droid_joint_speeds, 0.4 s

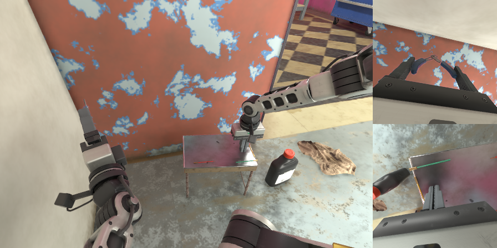R joints 5 52 -32 54 67 -50 -140, 289 -519 231, 0 0 -100, 81 59 0, 2. L joints 39 3 -77 60 -93 -40 45, 566 -113 531, 84 -50 20, -17 10 98, 96. Torso joints 68. Camera 202 77 838, 39 -66 -65, -87 -50 -1

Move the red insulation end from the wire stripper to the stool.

[0.00, 0.00, 0.00, -0.01, 0.00, 0.00, -0.01, 0.87, 0.00, 0.00, 0.00, 0.00, 0.00, 0.00, 0.00, 0.13, 0.000]
